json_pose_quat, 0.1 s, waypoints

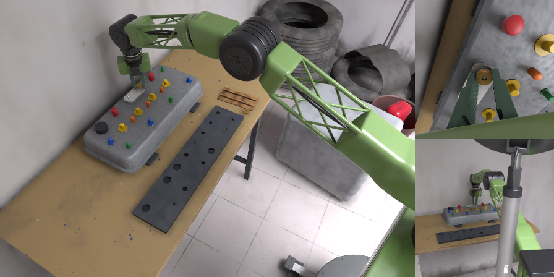R 1136 180 107, 0 -1 -100, -54 -84 0, 23. Camera 302 666 933, 44 -46 -77, -72 -70 0
{"arm": {"position": [1.136, 0.180, 0.107], "rotation": [0.002, 0.960, -0.281, 0.002], "gripper": 0.023}}

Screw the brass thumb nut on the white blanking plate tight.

{"arm": {"position": [1.137, 0.181, 0.108], "rotation": [0.001, 0.816, -0.578, 0.003], "gripper": 0.014}}
